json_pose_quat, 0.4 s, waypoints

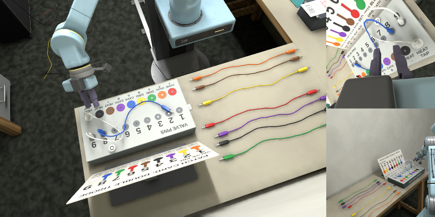R 508 -467 178, 67 -1 -74, -40 -84 -35, 24. Camera 871 -313 780, -42 7 -91, 30 95 -7
{"arm": {"position": [0.508, -0.467, 0.178], "rotation": [0.096, -0.894, 0.264, -0.349], "gripper": 0.024}}

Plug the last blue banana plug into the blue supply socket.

{"arm": {"position": [0.487, -0.426, 0.208], "rotation": [0.245, -0.768, 0.483, -0.343]}}
